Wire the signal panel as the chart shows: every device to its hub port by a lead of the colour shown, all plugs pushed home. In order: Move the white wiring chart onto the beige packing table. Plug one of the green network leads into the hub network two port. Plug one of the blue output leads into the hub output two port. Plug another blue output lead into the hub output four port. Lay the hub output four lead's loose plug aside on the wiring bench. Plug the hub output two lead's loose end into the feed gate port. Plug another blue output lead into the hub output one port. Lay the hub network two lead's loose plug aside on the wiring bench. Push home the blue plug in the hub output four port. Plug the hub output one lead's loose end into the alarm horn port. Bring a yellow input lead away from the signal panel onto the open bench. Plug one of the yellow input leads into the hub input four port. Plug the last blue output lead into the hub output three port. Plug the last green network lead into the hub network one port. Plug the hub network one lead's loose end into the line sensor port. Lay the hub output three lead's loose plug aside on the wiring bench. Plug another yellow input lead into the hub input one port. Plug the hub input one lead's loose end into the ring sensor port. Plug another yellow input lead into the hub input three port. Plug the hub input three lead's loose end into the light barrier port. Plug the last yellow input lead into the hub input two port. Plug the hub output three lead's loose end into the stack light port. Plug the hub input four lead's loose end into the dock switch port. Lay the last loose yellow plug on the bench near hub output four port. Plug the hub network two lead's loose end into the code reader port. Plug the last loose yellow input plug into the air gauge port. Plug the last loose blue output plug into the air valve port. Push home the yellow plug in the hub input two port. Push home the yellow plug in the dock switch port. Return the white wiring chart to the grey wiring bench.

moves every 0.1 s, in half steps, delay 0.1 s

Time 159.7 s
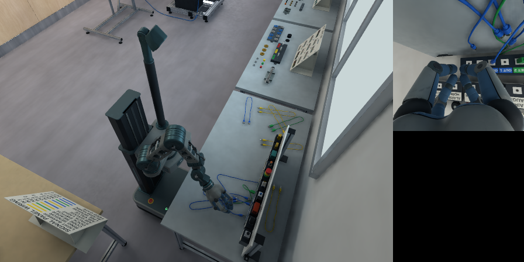C554 R536822351560557444578442524015t500483658i517500657m500517657r483500657e470721402

R496570449513520513500
R506562468509514508500
R509548482
R508536491501502502500t500494500i506500500m500506500r494500500
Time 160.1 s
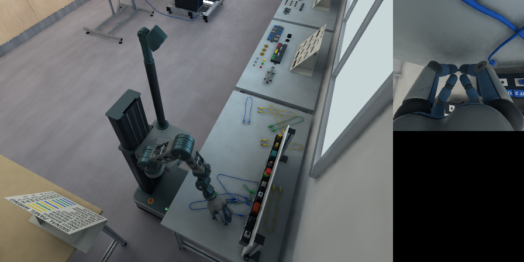C554 R535836341548566442584447510015t500483657i517500658m500517658r483500657e479728394

R503520497t500491500i509500500m500509500r491500500
R502510499
R501502497
R503500497t500495501i505500501
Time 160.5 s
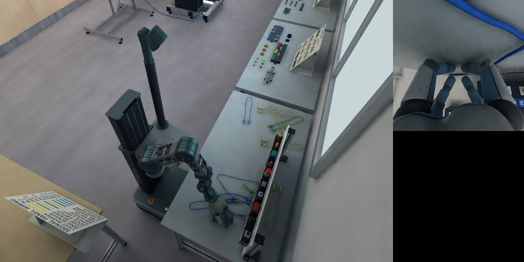C554 R536840340548566442584447510028t500478656i522500656m500525658r476500657e484732393

R503496497t500495501i506500501
R503496497t500495501
R503498497t500496501i505500501
R502498499
